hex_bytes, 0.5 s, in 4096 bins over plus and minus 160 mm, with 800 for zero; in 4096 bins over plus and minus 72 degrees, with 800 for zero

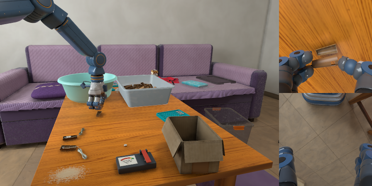R -157 136 50, 0 100 0, 50 0 86, 115, tips 0 -72 116, 15 70 117, -15 70 117. L -197 304 867, 0 100 -1, 23 1 97, 41, tips 0 33 107, 15 -30 109, -16 -33 109. Camera 358, 0 27 96, 100 0 0

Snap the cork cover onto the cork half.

7FF80080080080080000080080080080080080080080080087181992480A811802AA1800800800800800800800800800
